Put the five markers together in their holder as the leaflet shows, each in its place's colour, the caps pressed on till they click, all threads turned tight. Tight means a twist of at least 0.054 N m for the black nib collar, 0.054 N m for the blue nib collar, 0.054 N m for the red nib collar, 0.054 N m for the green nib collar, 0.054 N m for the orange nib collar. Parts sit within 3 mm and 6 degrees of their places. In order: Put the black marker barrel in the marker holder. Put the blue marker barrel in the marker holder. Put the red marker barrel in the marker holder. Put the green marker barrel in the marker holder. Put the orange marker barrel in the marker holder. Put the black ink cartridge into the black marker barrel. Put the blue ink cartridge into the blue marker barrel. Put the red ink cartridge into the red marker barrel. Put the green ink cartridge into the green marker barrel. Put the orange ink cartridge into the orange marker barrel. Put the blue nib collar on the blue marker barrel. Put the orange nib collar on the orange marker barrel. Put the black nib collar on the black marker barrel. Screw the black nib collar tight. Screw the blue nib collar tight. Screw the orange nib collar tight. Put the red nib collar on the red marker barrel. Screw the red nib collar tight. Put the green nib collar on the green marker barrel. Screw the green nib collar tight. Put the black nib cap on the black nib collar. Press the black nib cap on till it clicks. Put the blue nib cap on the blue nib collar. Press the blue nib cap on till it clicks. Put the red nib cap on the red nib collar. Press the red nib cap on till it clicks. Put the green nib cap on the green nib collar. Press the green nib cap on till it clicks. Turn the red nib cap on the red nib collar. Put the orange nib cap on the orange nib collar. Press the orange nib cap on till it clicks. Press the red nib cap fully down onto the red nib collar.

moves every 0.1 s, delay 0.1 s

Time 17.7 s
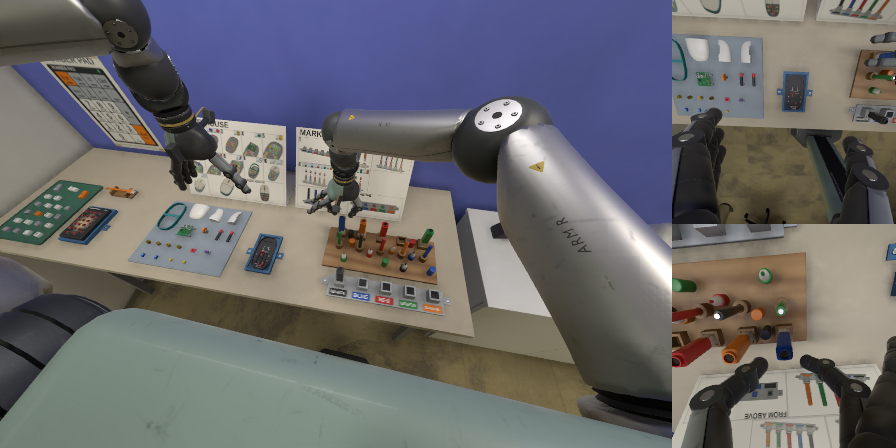C555 R504642364500600500401500516034t500473645i523603629m500525646r477603629e550541310 L429593347500600500598500479126t500576645i523426647m500426647r477426647e380512293

R501511500
R501517500
R501519500
R501516499
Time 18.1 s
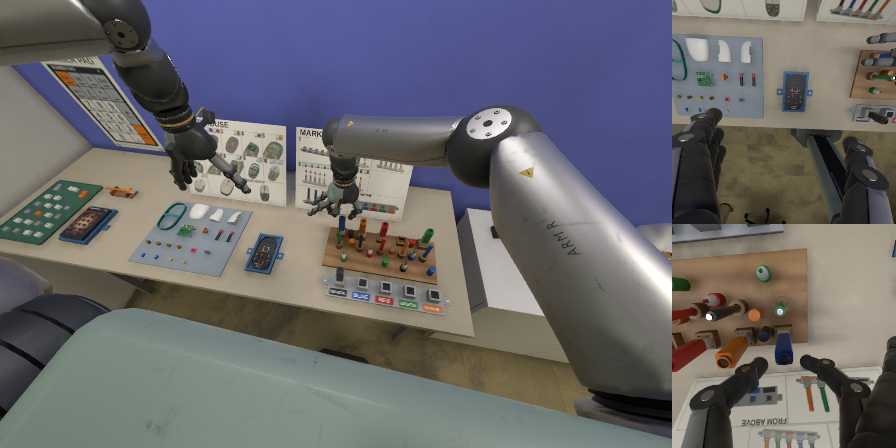C555 R504648364500600500401500516034t500473645i523603629m500525646r477603629e548546310 L429593347500600500598500479126t500576645i523426647m500426647r477426647e380512293

R501510499
R502505498
hold
hold
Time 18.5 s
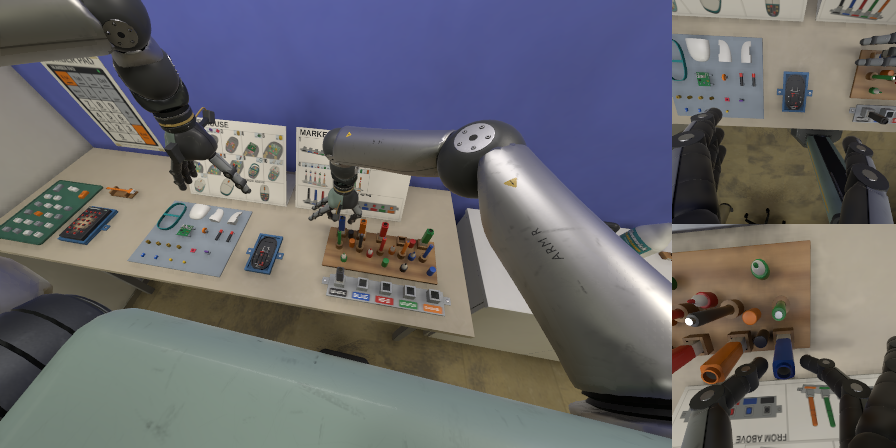C555 R504652364500600500401500516034t500473645i523603629m500525646r477603629e548548310 L429593347500600500598500479126t500576645i523426647m500426647r477426647e380512293

Rt500501500m500499500
Rt500505500m500496500
hold
Rm500496500
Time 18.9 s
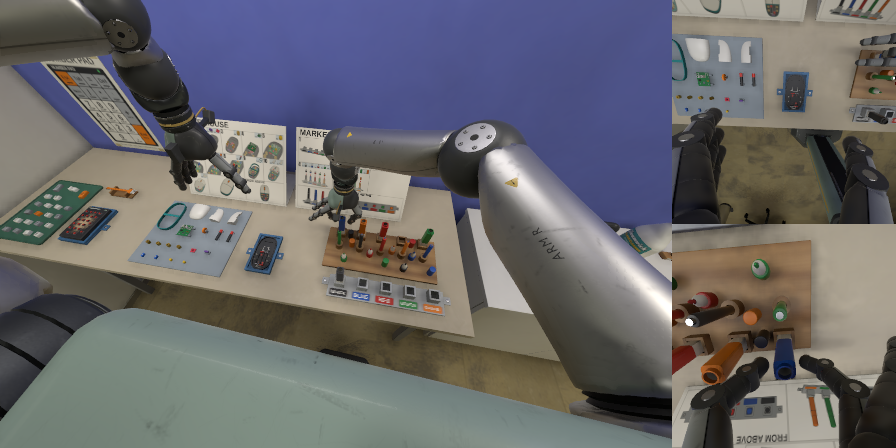C555 R504652364499600500401499516029t500476645i523603629m500523646r477603629e548548311 L429593347500600500598500479126t500576645i523426647m500426647r477426647e380512293

Rt500504500m500496500
Rt500504500m500496500
Rt500504500m500496500
Rt500504500m500496500
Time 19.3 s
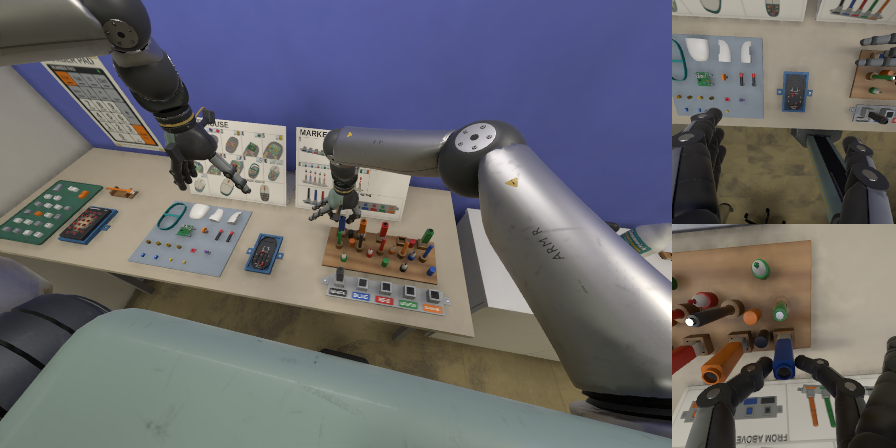C555 R504652364499600500401499516021t500480645i523603629m500519646r477603629e548548311 L429593347500600500598500479126t500576645i523426647m500426647r477426647e380512293

Rt500499500m500501500
Rt500503499i500498502m500494498r500498502
Rt500507497i500494505m500488495r500494505
Rt500510496i500494505m500484494r500494505
Ri500494505m500486495r500494505
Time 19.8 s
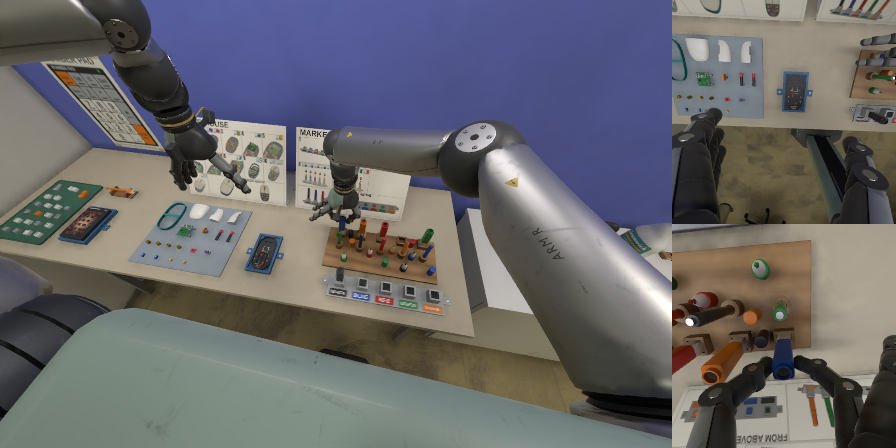C555 R504652364499600500401500516018t500481644i523599632m500517646r477599632e548548311 L429593347500600500598500479126t500576645i523426647m500426647r477426647e380512293

Rt500510497i500494505r500494505
Ri500493505r500493505
Ri500493505r500493505
Ri500493504r500493504
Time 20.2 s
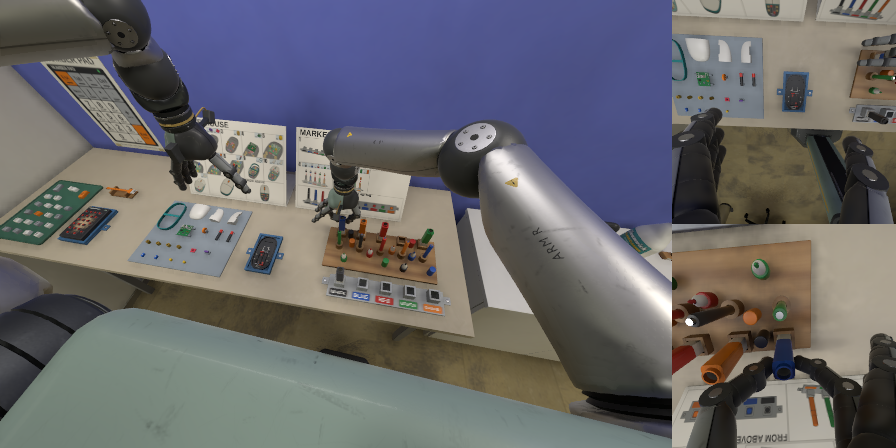C555 R504652364499600500401499516017t500482644i523592638m500517646r477592638e548548311 L429593347500600500598500479126t500576645i523426647m500426647r477426647e380512293

R501497498i500493504r500493504
R500491498
R501483499500500499500i500494503r500494503
R501472497
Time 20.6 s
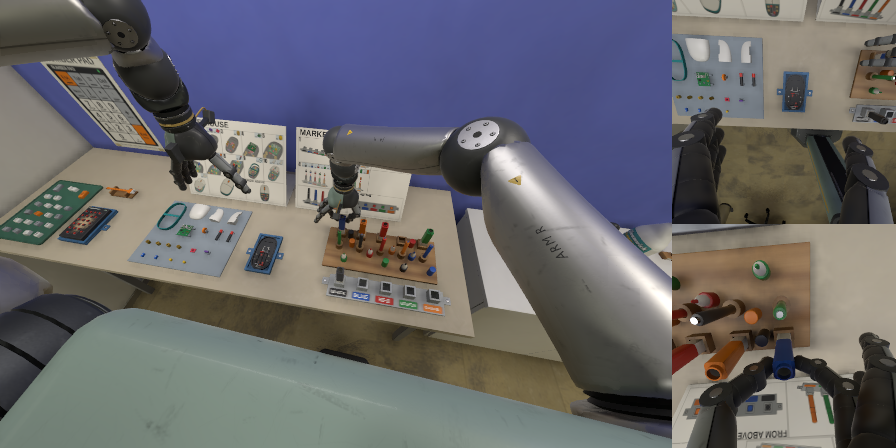C555 R504650364500600500401500516017t500482644i523585642m500517646r477585642e548547310 L429593347500600500598500479126t500576645i523426647m500426647r477426647e380512293

R501463494i500496502r500496502
R504455488i500496502r500496502
R507452481
R510456471
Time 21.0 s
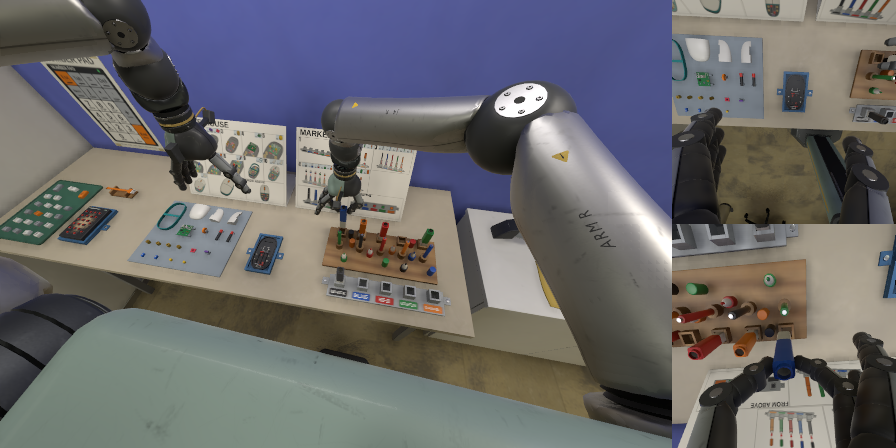C555 R505633361500600500401500516017t500482644i523579645m500517646r477579645e553537310 L429593347500600500598500479126t500576645i523426647m500426647r477426647e380512293

R512464462e533469492
R514484455500499500500e532477492
R515503451e532490494
R515520453e529504497
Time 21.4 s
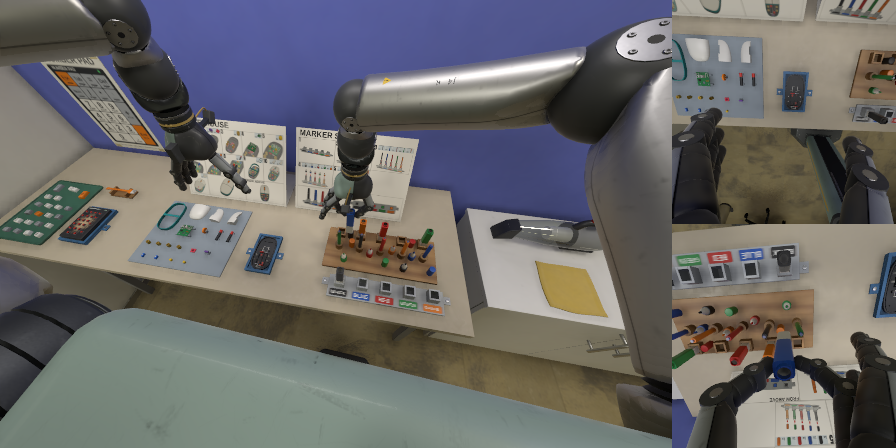C555 R510622345501600501401500515017t500482644i523578645m500517646r477578645e567524307 L429593347500600500598500479126t500576645i523426647m500426647r477426647e380512293

R515528455
R515529455
R514525456
R513523460
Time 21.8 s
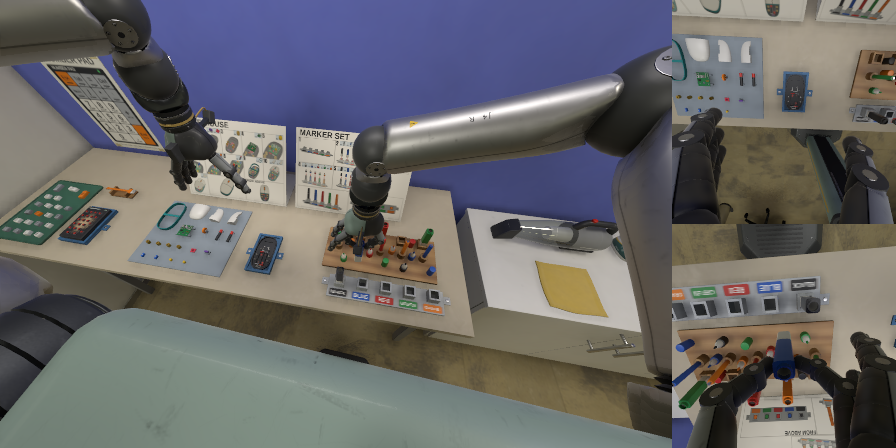C555 R516633326500600501401500515017t500482644i523578645m500517646r477578645e579527306 L429593347500600500598500479126t500576645i523426647m500426647r477426647e380512293

R510519470
R506515482
R503511492
R501506497
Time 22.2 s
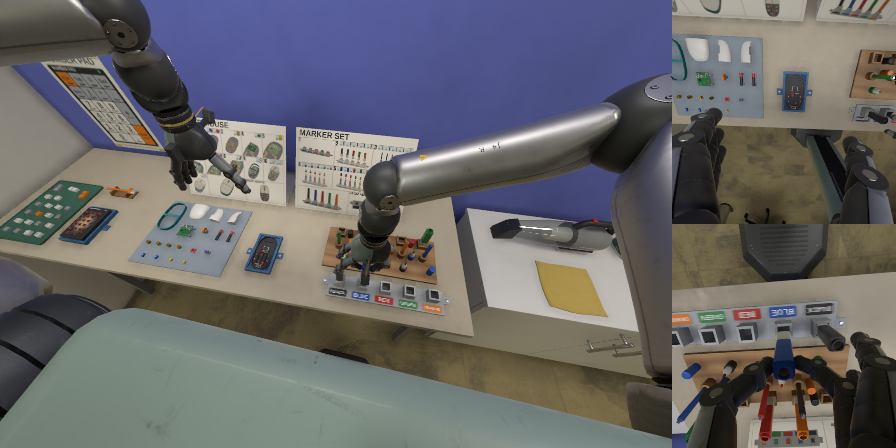C555 R520641315500600500401500516017t500482644i523578645m500517646r477578645e584533306 L429593347500600500598500479126t500576645i523426647m500426647r477426647e380512293

hold
hold
R501499498
hold
R501501499
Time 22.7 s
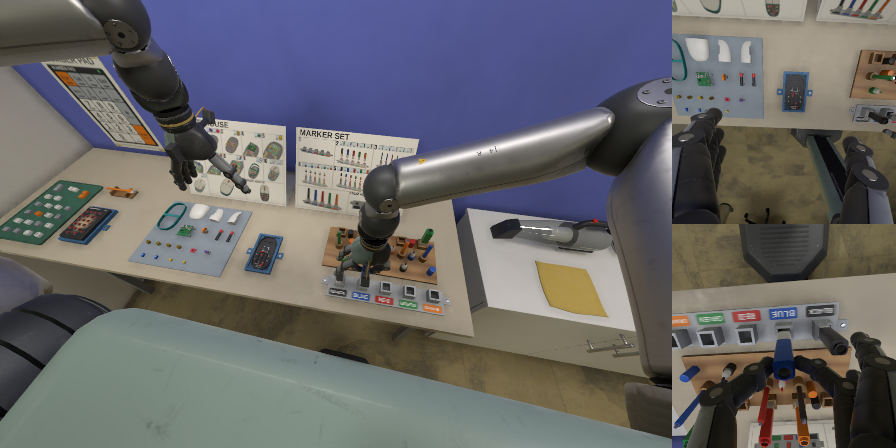C555 R520642315500600500401500516017t500482644i523578645m500517646r477578645e584534306 L429593347500600500598500479126t500576645i523426647m500426647r477426647e380512293

R501502499
R501504499499500501500
R501504499
R501504499500500500500e497501501
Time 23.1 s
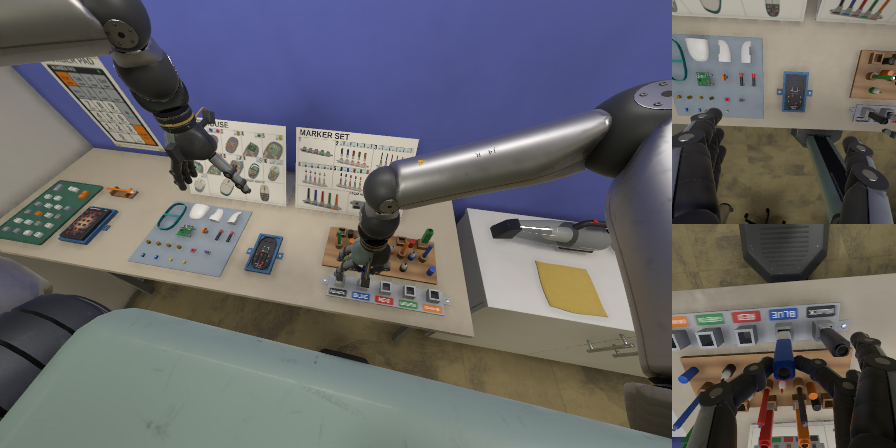C555 R520644315500600499401500515017t500482644i523578645m500517646r477578645e584535307 L429593347500600500598500479126t500576645i523426647m500426647r477426647e380512293

R501505499e497499501
R501505499e499502501
R500504498
R500504498
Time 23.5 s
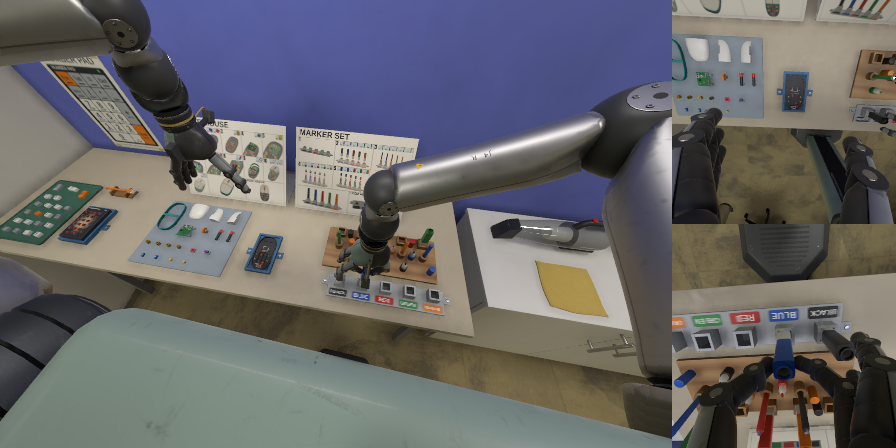C555 R520646315500600499401500516017t500482644i523578645m500517646r477578645e583536307 L429593347500600500598500479126t500576645i523426647m500426647r477426647e380512293

R501505499
R501505499
R501505498
R501505498
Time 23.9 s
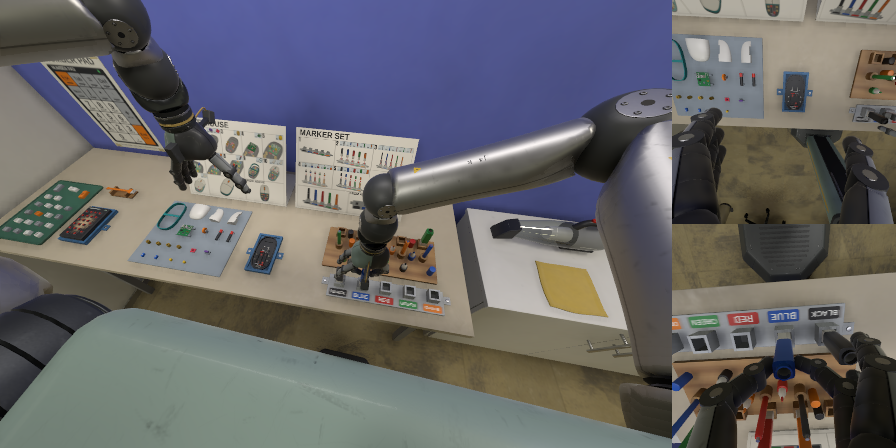C555 R520648315500600499401500516017t500482644i523578645m500517646r477578645e583537307 L429593347500600500598500479126t500576645i523426647m500426647r477426647e380512293

R501505499
R501505499
R501504499
R501504499
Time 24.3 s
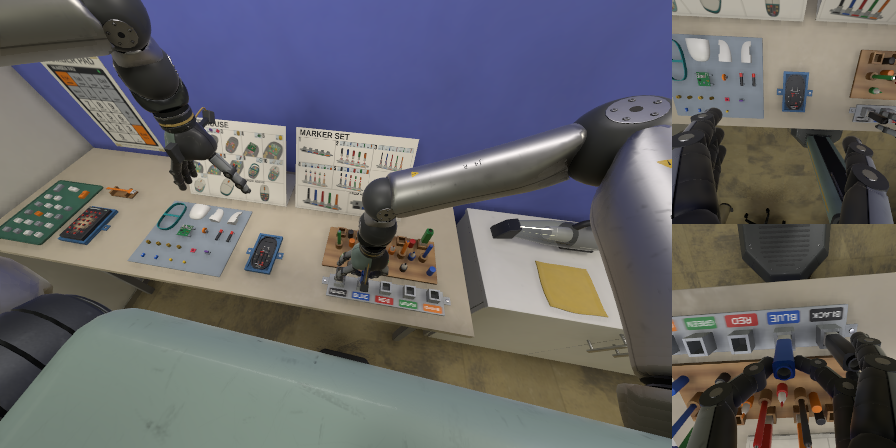C555 R520651315500600499401500515017t500482644i523578645m500517646r477578645e583539308 L429593347500600500598500479126t500576645i523426647m500426647r477426647e380512293

R501504499
R501503499
hold
hold
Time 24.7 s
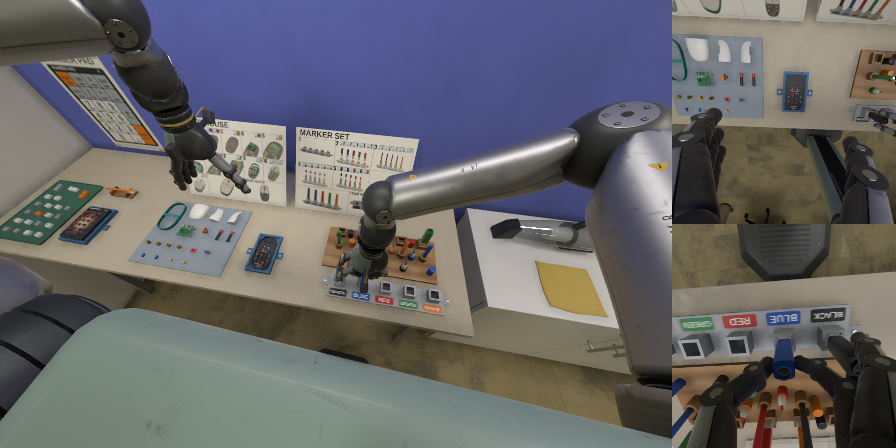C555 R520652315500600499401500515017t500482644i523578645m500517646r477578645e583541308 L429593347500600500598500479126t500576645i523426647m500426647r477426647e380512293

Rt500507497m500489496
Rt500502499m500496499
Rt500499500m500501500
hold
Rt500499500
Rt500499500m500501500
Rt500497500m500502500
Rm500502500
Ri500502499r500502499
Rt500498500i500513493r500513493
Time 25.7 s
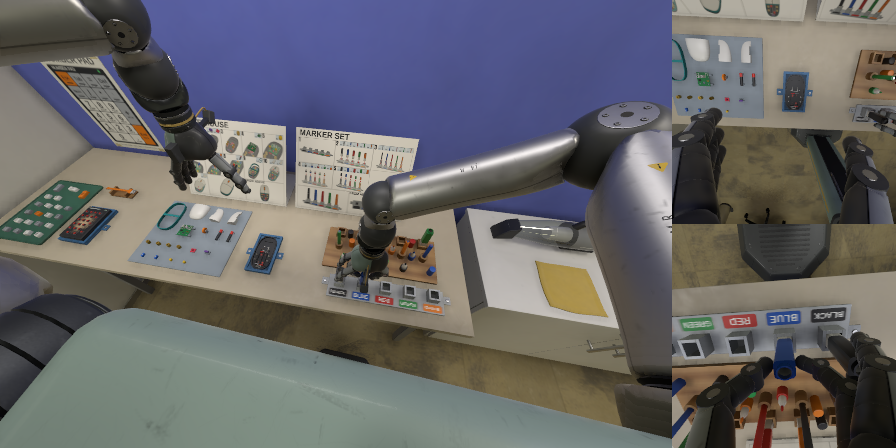C555 R520652315500600499401500515024t500479645i523578645m500520646r477578645e583541308 L429593347500600500598500479126t500576645i523426647m500426647r477426647e380512293

Ri500517490m500501500r500514492
Ri500517489r500514492
Ri500512491r500512491
Ri500508493r500510492
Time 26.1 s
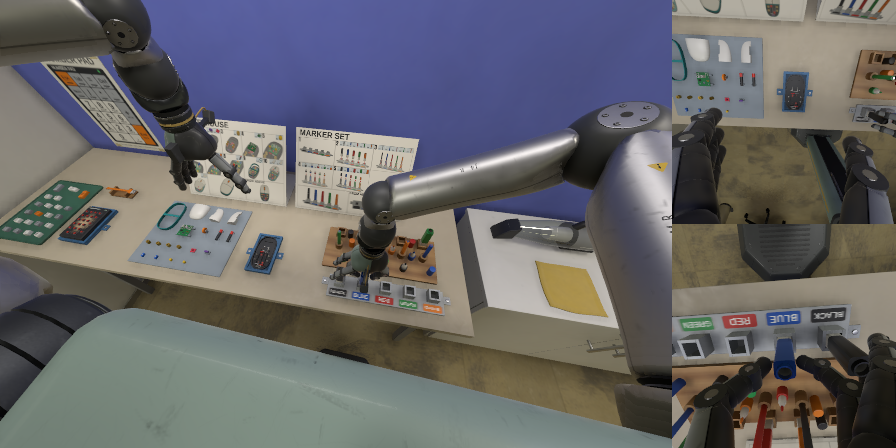C555 R520652315500600499401500515026t500477645i523594636m500521646r477591638e583541308 L429593347500600500598500479126t500576645i523426647m500426647r477426647e380512293

Rt500499500i500505496r500507494
R500498498t500497500m500503500
R500493498501500500500t500496500r500502498
R501485499
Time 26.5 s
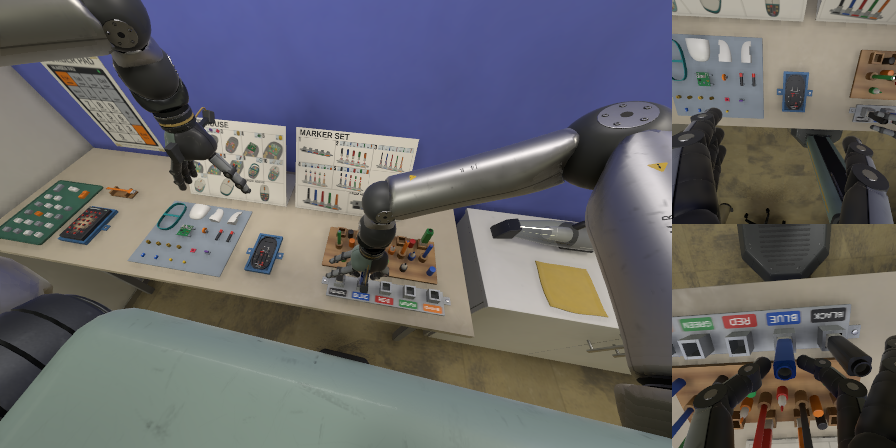C555 R520652315500600499401500516028t500476645i523602629m500522646r477601630e583541308 L429593347500600500598500479126t500576645i523426647m500426647r477426647e380512293

R502476501r500501499
R503471504m500501500
R509475517i500500499e505482495
R516484531e507487495
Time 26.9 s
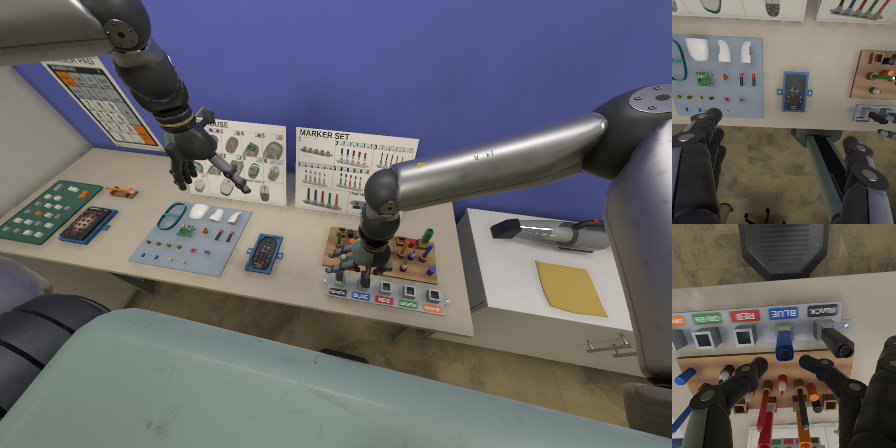C555 R520643316500600500401500515034t500473645i523602630m500524646r477602629e585535306 L429593347500600500598500479126t500576645i523426647m500426647r477426647e380512293

R519492540i500501499e505495497
R520497541e502500499
R521498542i500503498
R520498540i500503497
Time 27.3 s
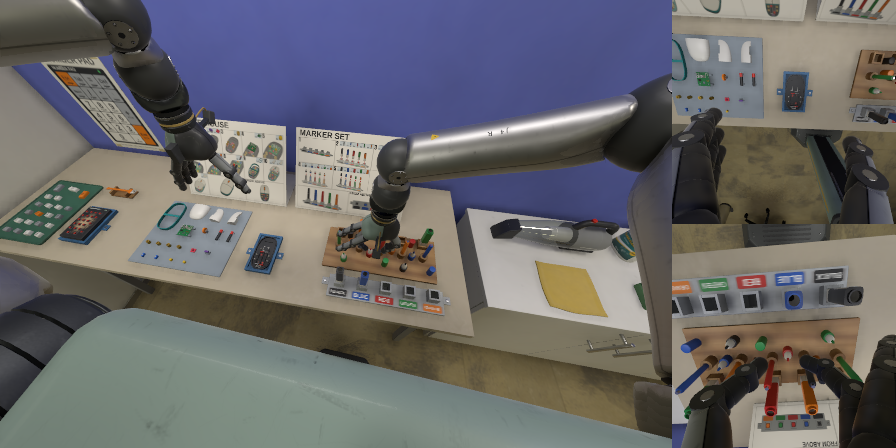C555 R527639332500600500401500515034t500473645i523600632m500525646r477602629e587531305 L429593347500600500598500479126t500576645i523426647m500426647r477426647e380512293

R521499541i500502498
R519499539e490502504
R517502534e487503505
R512505525
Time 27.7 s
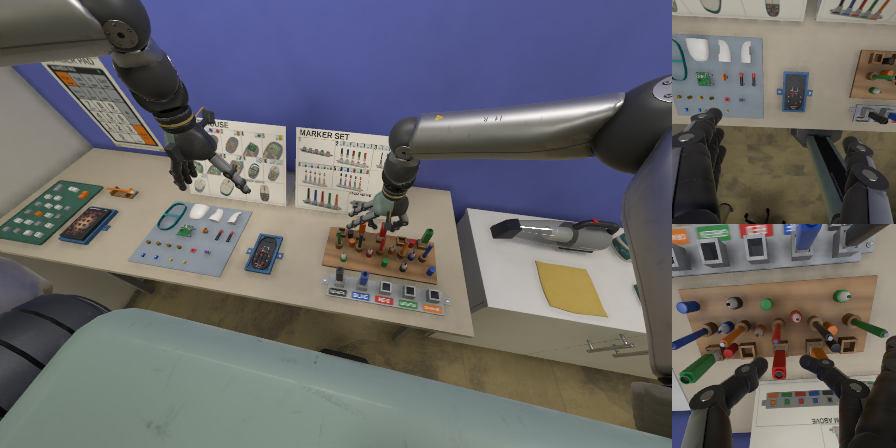C555 R536639350500600500401500515034t500473645i523602629m500525646r477602629e585532306 L429593347500600500598500479126t500576645i523426647m500426647r477426647e380512293

R508508514
R504507505501501500500
R502504500
hold
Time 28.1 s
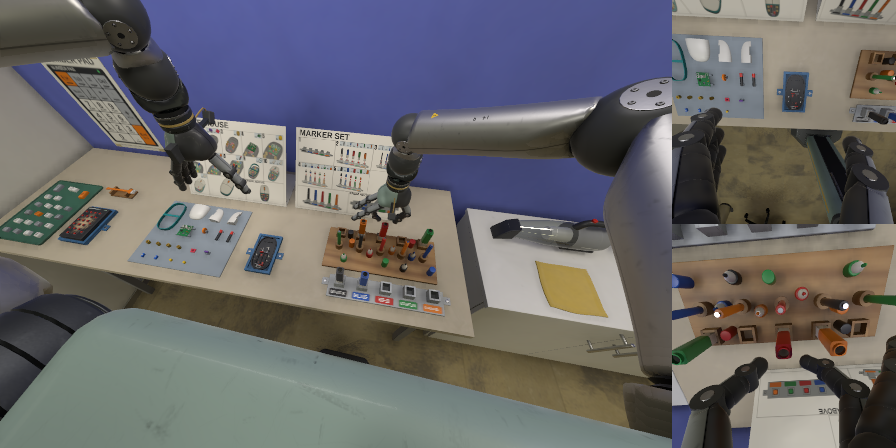C555 R539642358500600500401500516034t500473645i523603629m500525646r477602629e583535307 L429593347500600500598500479126t500576645i523426647m500426647r477426647e380512293

hold
hold
R501505499
R501511499
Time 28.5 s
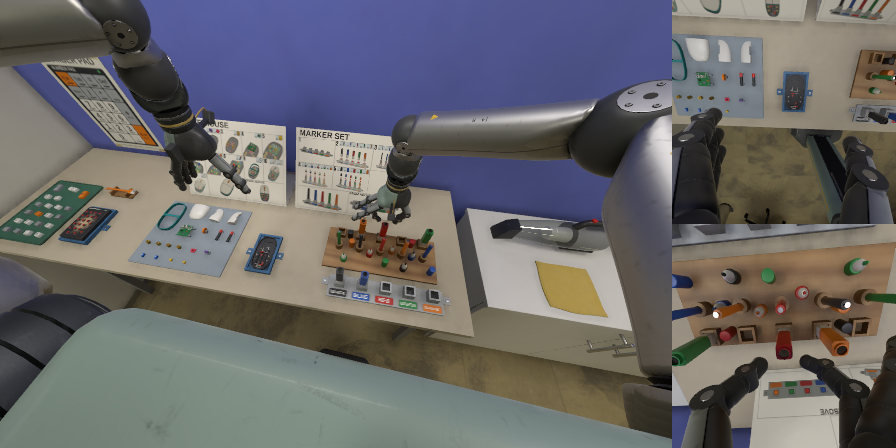C555 R539643358500600500401500516034t500473645i523603629m500525646r477602629e583535307 L429593347500600500598500479126t500576645i523426647m500426647r477426647e380512293

R501516499
R500518499500499500500
R500515498
R501509499500500500500
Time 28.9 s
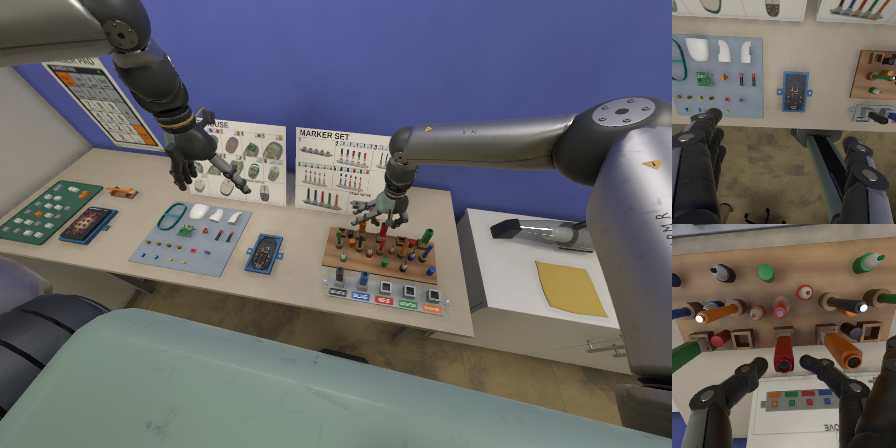C555 R539650358500600500401500515034t500473645i523603629m500525646r477602629e582539308 L429593347500600500598500479126t500576645i523426647m500426647r477426647e380512293

R501504498
hold
hold
Rt500501500m500499500
Rt500504500m500496500
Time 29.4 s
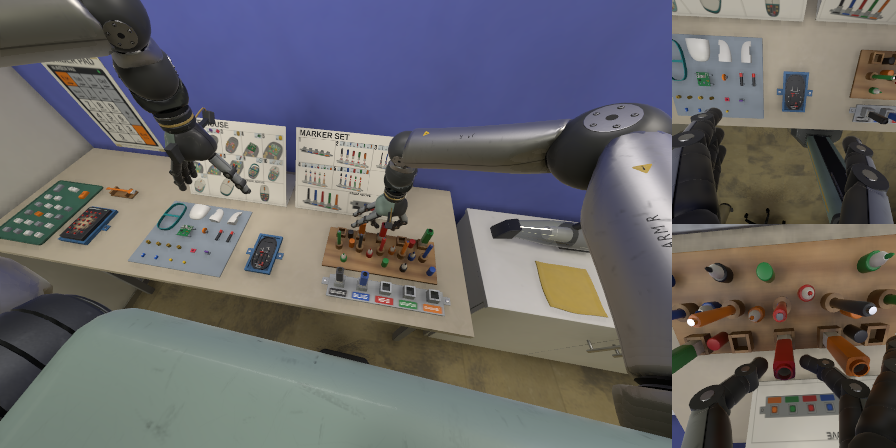C555 R539652358500600500401500516034t500473645i523603629m500525646r477602629e581541308 L429593347500600500598500479126t500576645i523426647m500426647r477426647e380512293

hold
Rt500504500m500496500
Rt500504500m500496500
Rt500504500m500496500
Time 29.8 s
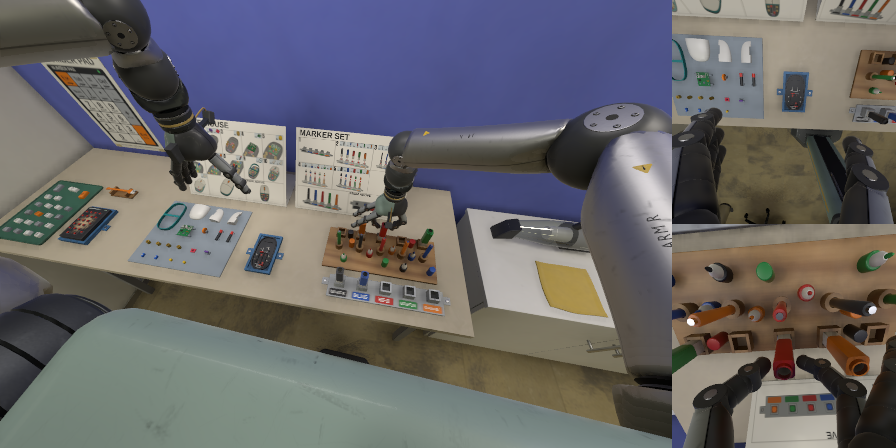C555 R539652358500600500401500516026t500477645i523603629m500521646r477602629e581541308 L429593347500600500598500479126t500576645i523426647m500426647r477426647e380512293

Rt500504500m500496500
Rt500504500m500496500
Rt500502500m500499500
Rt500503499i500499501m500495498r500499501
Rt500506498i500494505m500488496r500496504
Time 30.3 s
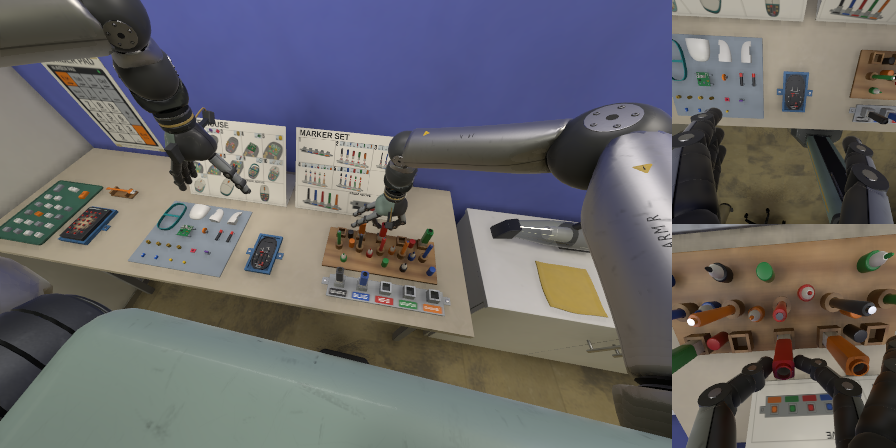C555 R539652358500600500401500516020t500481645i523603629m500518647r477602629e581541308 L429593347500600500598500479126t500576645i523426647m500426647r477426647e380512293

Rt500509496m500484493r500494505
Ri500494505m500485494r500494505
Rt500510496i500494505m500485494r500494505
Ri500494505r500494505
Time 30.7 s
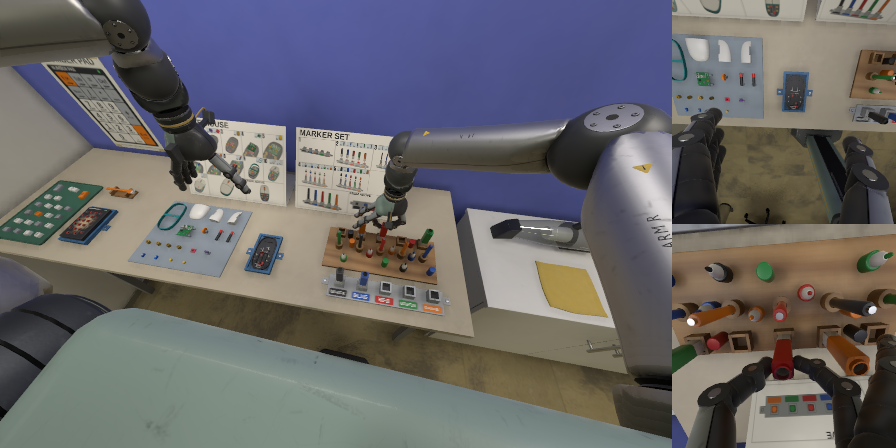C555 R539652358500600500401500516017t500481644i523596634m500516646r477597634e581541308 L429593347500600500598500479126t500576645i523426647m500426647r477426647e380512293

Rt500510497i500493505r500493505
hold
R501498499
R501492499i500497502r500496502
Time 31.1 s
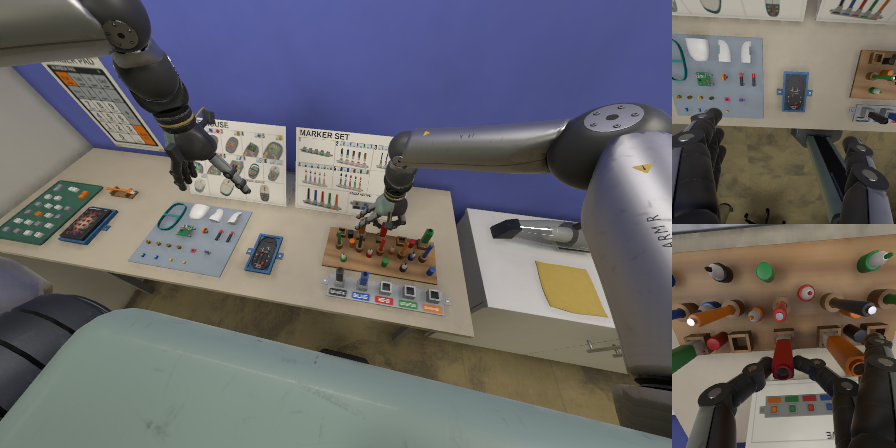C555 R539652358500600500401500516017t500481644i523589640m500516646r477589640e581541308 L429593347500600500598500479126t500576645i523426647m500426647r477426647e380512293

R500483499i500497502r500495503
R500473498
R501464496r500495502e503476495
R503454493
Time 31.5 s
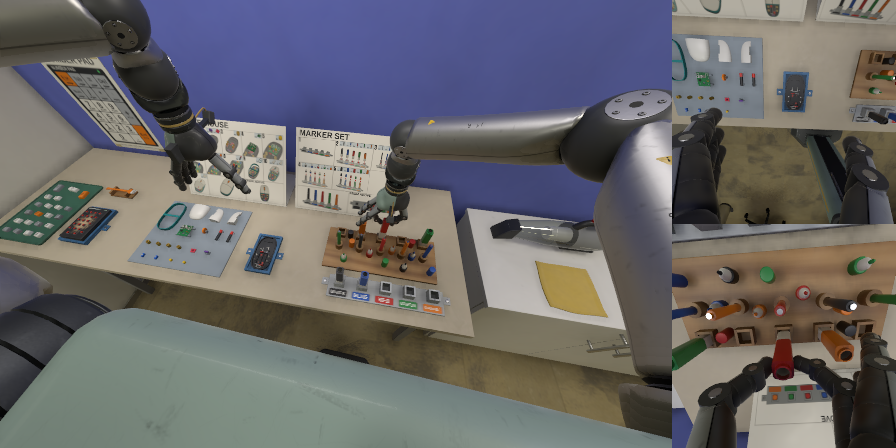C555 R539643358500600500401500515017t500481644i523586642m500516646r477585642e582537307 L429593347500600500598500479126t500576645i523426647m500426647r477426647e380512293

R504451487
R506456476r500496502
R509465465
R507484457e526486484
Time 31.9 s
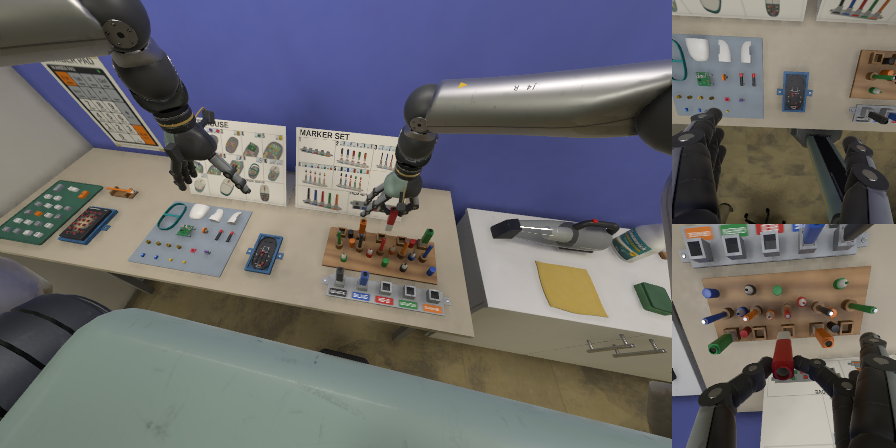C555 R541624351500600501401500515017t500481644i523586642m500516646r477580644e589524302 L429593347500600500598500479126t500576645i523426647m500426647r477426647e380512293

R503503452e522497488
R498519453e516508495
R493527456e510514500
R491529455e505516503
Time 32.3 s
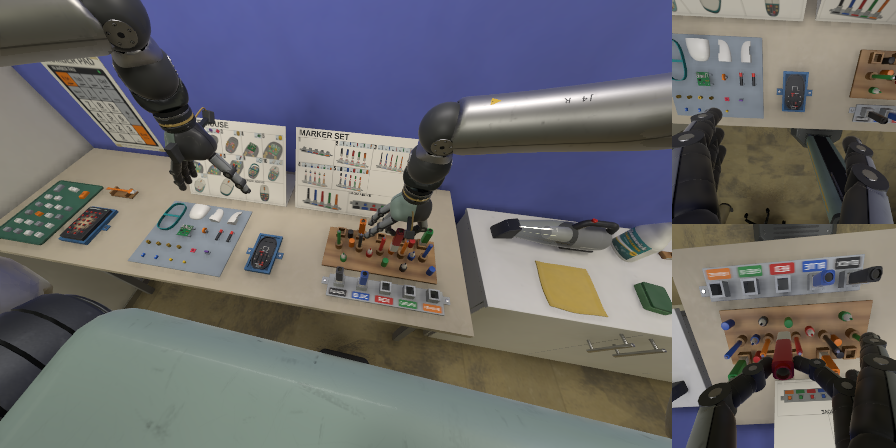C555 R541627332500600501401500516017t500481644i523586642m500516646r477578645e599522297 L429593347500600500598500479126t500576645i523426647m500426647r477426647e379512293

R491526455e504515503
R493522462
R496520472
R498517484
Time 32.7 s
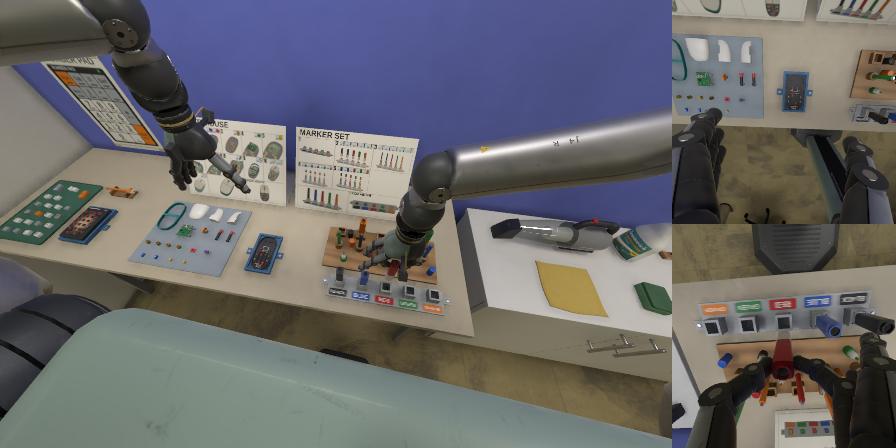C555 R538638315500600500401500516017t500481644i523586642m500516646r477578645e600528298 L429593347500600500598500479126t500576645i523426647m500426647r477426647e380512293

R500512494
R500506498
hold
hold
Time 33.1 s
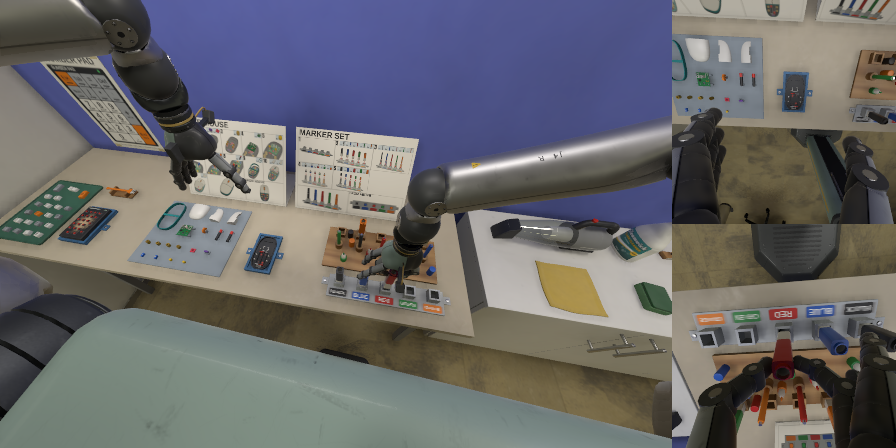C555 R537642312500600500401500516017t500481644i523586642m500516646r477578645e600532299 L429593347500600500598500479126t500576645i523426647m500426647r477426647e380512293

hold
R501500499500499500500
R501501499
R500503499500499499500
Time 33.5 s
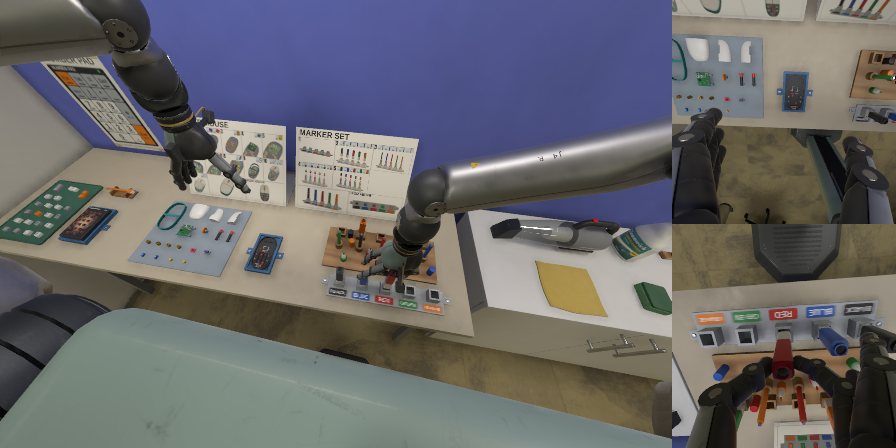C555 R537643312500600500401500515017t500481644i523586642m500516646r477578645e600532300 L429593347500600500598500479126t500576645i523426647m500426647r477426647e380512293

R500504499
R501505498
R501505498
R501504499
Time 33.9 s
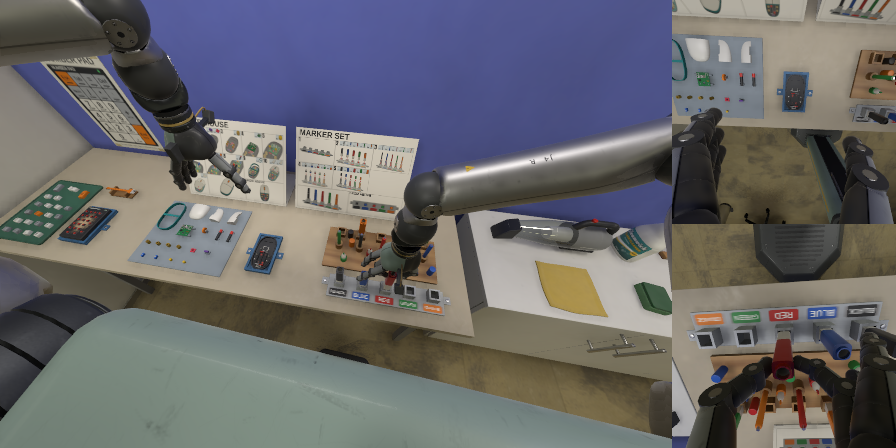C555 R537645312501600500401501514017t500481644i523586642m500516646r477578645e599534300 L429593347500600500598500479126t500576645i523426647m500426647r477426647e380512293

R501504499
R500505499
R500505499
R501504498
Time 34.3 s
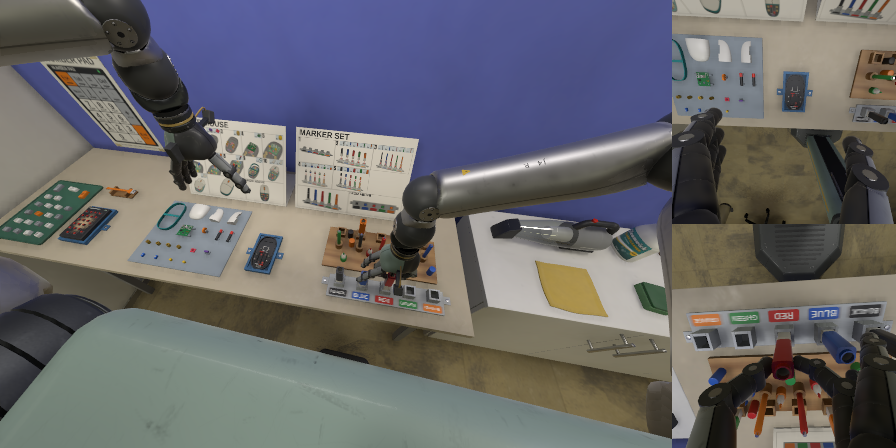C555 R537647312501600500401501514017t500481644i523586642m500516646r477578645e598535301 L429593347500600500598500479126t500576645i523426647m500426647r477426647e380512293

R501504498
R501504499
R500505499
R500505499
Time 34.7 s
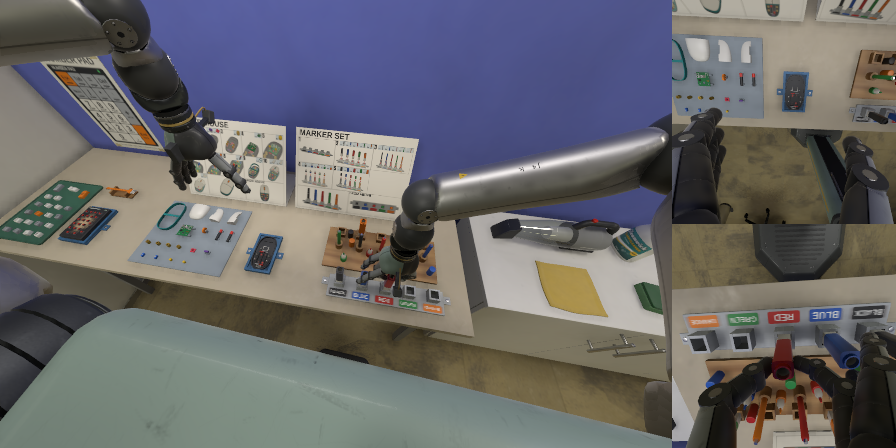C555 R537649312501600500401501514017t500481644i523586642m500516646r477578645e598537301 L429593347500600500598500479126t500576645i523426647m500426647r477426647e380512293

R501504499
R501504499
R501505499
R501504499e499500501
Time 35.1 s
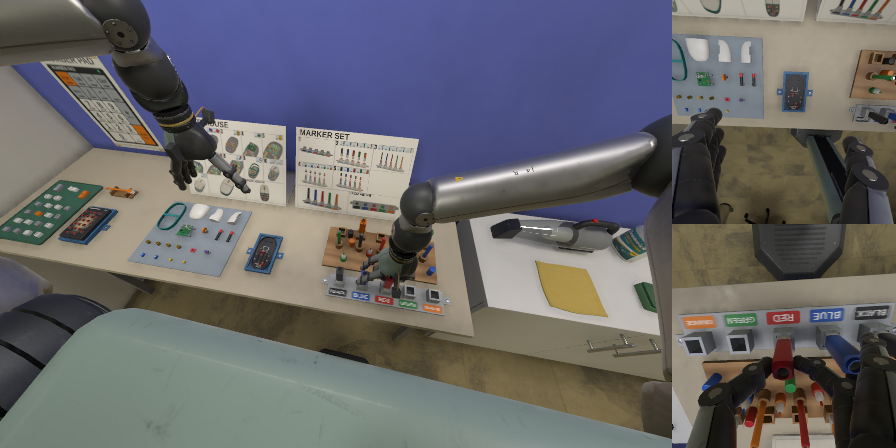C555 R537651312501600500401501514017t500481644i523586642m500516646r477578645e598538302 L429593347500600500598500479126t500576645i523426647m500426647r477426647e380512293

hold
hold
hold
Rt500505498m500493498
Rt500499500m500499500
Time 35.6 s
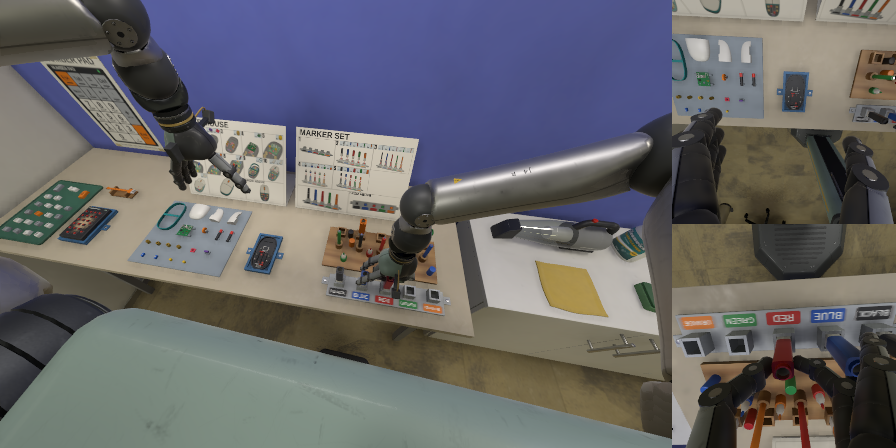C555 R537652312501600500401501514018t500481644i523586642m500516646r477578645e597538302 L429593347500600500598500479126t500576645i523426647m500426647r477426647e380512293

Rm500501500
hold
Rt500499500m500501500
hold
Rt500497500m500502500
hold
Ri500503498r500505498
Ri500509494m500502500r500514492
Ri500509494m500502500r500517490
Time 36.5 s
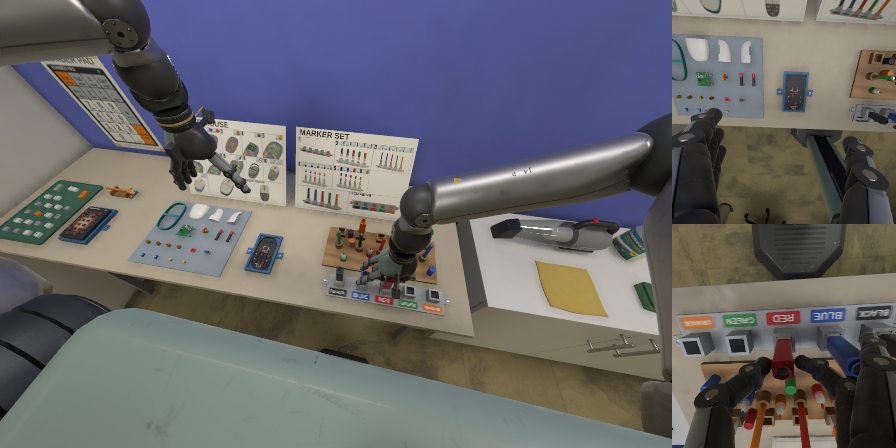C555 R537652312501600500401501514025t500477645i523587641m500520646r477581644e597538302 L429593347500600500598500479126t500576645i523426647m500426647r477426647e380512293

Ri500508494r500516489
Ri500505496r500512491
Ri500504497
Ri500504496r500505496
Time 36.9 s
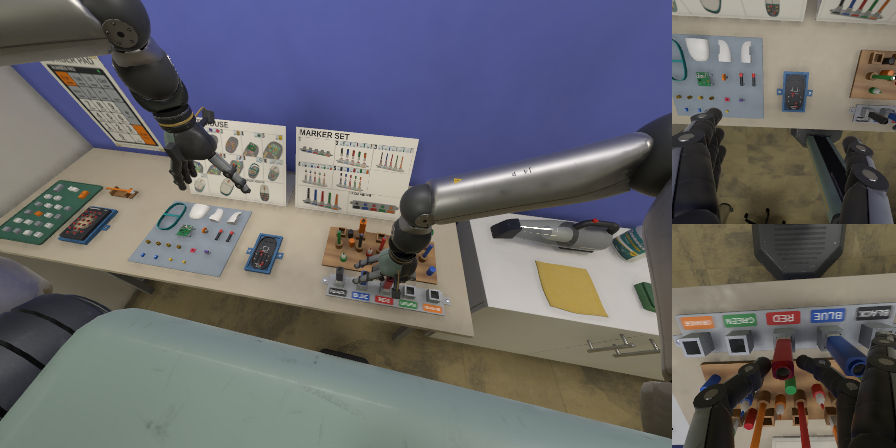C555 R537652312501600500401501514027t500477645i523595636m500521646r477598633e597538302 L429593347500600500598500479126t500576645i523426647m500426647r477426647e380512293

R501495498t500497500i500504497m500504500
R501488498500500501500i500505495
R502479500t500497500m500503500
R504470503i500503497
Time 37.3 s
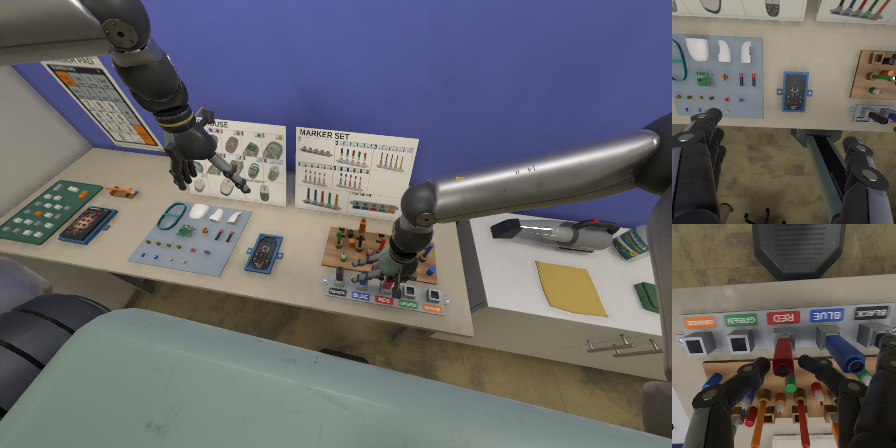C555 R537649312500600500401500514032t500475645i523600631m500525646r477603629e599535300 L429593347500600500598500479126t500576645i523426647m500426647r477426647e380512293

R512471511
R525481524e515486488
R534492534500501500500e517492488
R537498537e513497491
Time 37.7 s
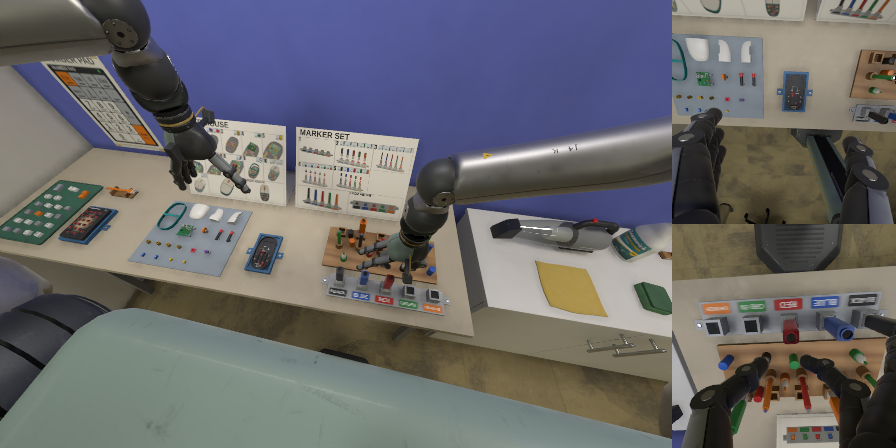C555 R543639318500600500401500514034t500474645i523602629m500525646r477603629e604530297 L429593347500600500598500479126t500576645i523426647m500426647r477426647e380512293

R538499538
R537498536
R537498536501501500500
R537499536
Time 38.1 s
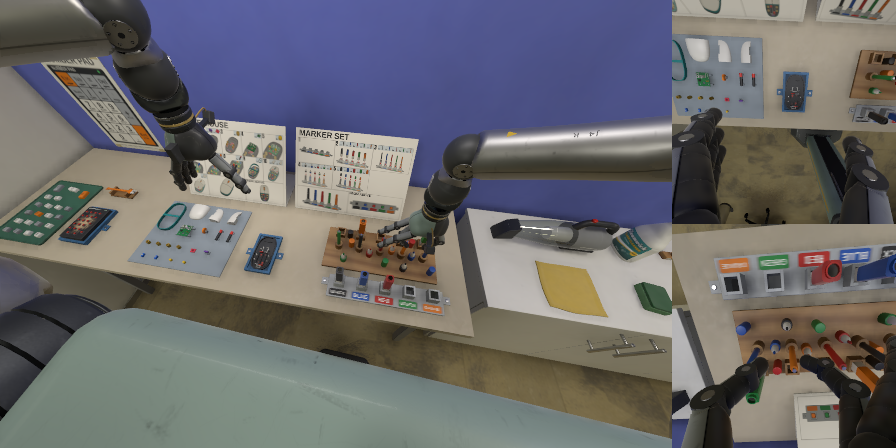C555 R558639334500600500401500515034t500473645i523602629m500525646r477603629e608529293 L429593347500600500598500479126t500576645i523426647m500426647r477426647e379512293

R533501532e496504504
R527504527e493503506
R519506519e494507506
R510508509e497511505
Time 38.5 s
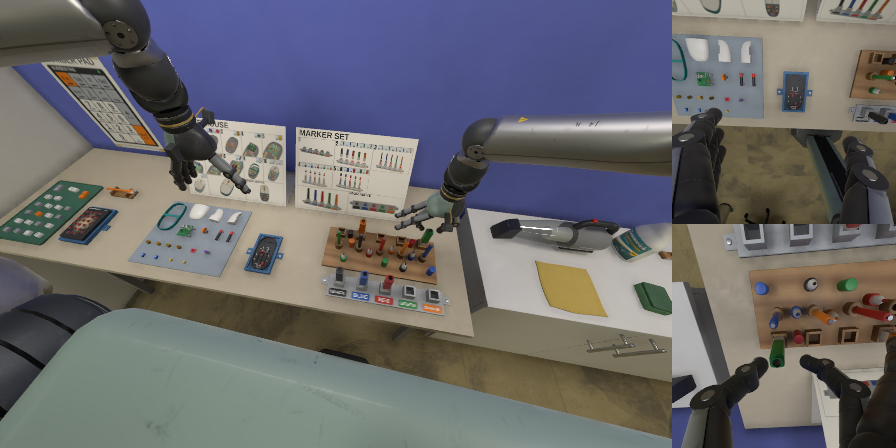C555 R572640349500600500401500516034t500473645i523602629m500525646r477603629e608531294 L429593347500600500598500479126t500576645i523426647m500426647r477426647e379512293

R504507502e499510503
hold
R501500498500501500500
hold
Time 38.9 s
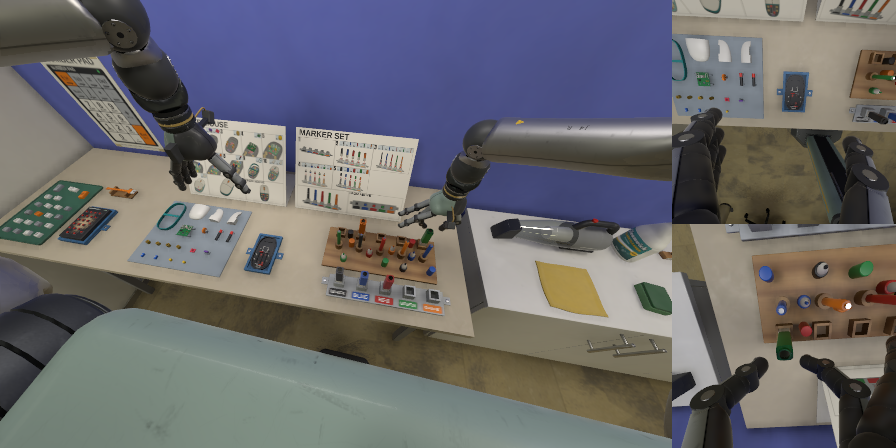C555 R574642352500600500401500516034t500473645i523602629m500525646r477603629e608534295 L429593347500600500598500479126t500576645i523426647m500426647r477426647e379512293

R500499499500500500500
R500502499
R500507500
R501513500
